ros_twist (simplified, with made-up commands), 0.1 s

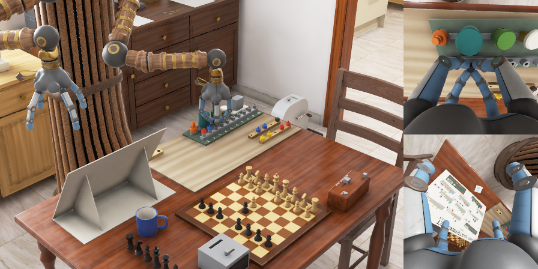R 451 -498 1089, 0 0 -100, 0 100 0, 195, tips 0 -110 179, 109 0 179, 0 109 179, -109 0 179. L 554 201 836, 0 0 -100, -72 69 0, 14, tips 0 19 176, 18 2 175, -2 -15 175, -16 -2 175. Base. Camera 2087 -1455 2042, -61 62 -49, 72 70 -1

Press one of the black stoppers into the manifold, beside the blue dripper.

right_twist: {linear: {x: 0.000, y: 0.000, z: 0.000}, angular: {x: 0.00, y: 0.00, z: 0.00}}
right_gripper: {position: 0.195}
right_thumb: {thumb_x: 0.000, thumb_y: 0.000, thumb_z: 0.000}
right_index: {index_x: 0.000, index_y: 0.000, index_z: 0.000}
right_middle: {middle_x: 0.000, middle_y: 0.000, middle_z: 0.000}
right_ring: {ring_x: 0.000, ring_y: 0.000, ring_z: 0.000}
left_twist: {linear: {x: 0.009, y: -0.006, z: -0.006}, angular: {x: 0.08, y: 0.06, z: 0.00}}
left_gripper: {position: 0.000}
left_thumb: {thumb_x: 0.000, thumb_y: 0.000, thumb_z: 0.000}
left_index: {index_x: 0.000, index_y: 0.000, index_z: 0.000}
left_middle: {middle_x: 0.000, middle_y: 0.000, middle_z: 0.000}
left_ring: {ring_x: 0.000, ring_y: 0.000, ring_z: 0.000}
cmd_vel: {linear: {x: 0.000, y: 0.000}, angular: {z: 0.00}}
